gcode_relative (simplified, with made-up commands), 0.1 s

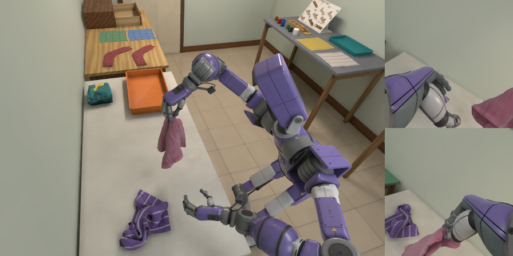R 560 -135 413, 17 3 -99, 97 18 17, 0, tips 12 37 125, 22 51 126, 7 53 126, -12 47 122. L 524 98 184, 18 -94 -27, -98 -19 0, 57, tips 15 -11 124, 21 -83 125, 4 -83 125, -13 -83 122. Base. Camera 704 521 1034, -24 -66 -71, -96 29 5

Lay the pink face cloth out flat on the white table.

T1 G91 G1 X1.0 Y-1.3 Z0.1 A0.2 B0.4 C-2.6 S0.0
T2 G91 G1 X-0.9 Y-4.7 Z1.3 A-0.4 B-0.2 C1.1 S57.3
